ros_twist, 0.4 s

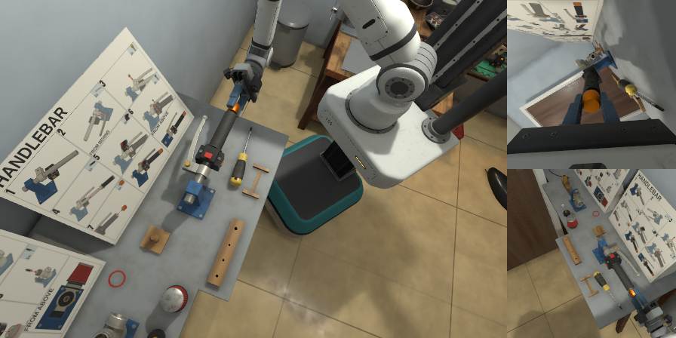R 424 -195 95, 78 62 0, -27 34 -90, 30. Camera 685 174 745, -30 -26 -92, -85 52 13

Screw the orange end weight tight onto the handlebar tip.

twist: {linear: {x: 0.000, y: 0.000, z: 0.001}, angular: {x: 1.52, y: 1.18, z: 0.00}}
gripper: {position: 0.024}
